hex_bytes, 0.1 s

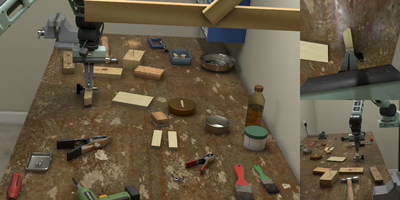R -174 677 1620, 0 100 0, -99 0 -13, 2. Camera 1651, 2 41 91, 100 -6 0

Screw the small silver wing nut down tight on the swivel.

800800800800803ADBFFF
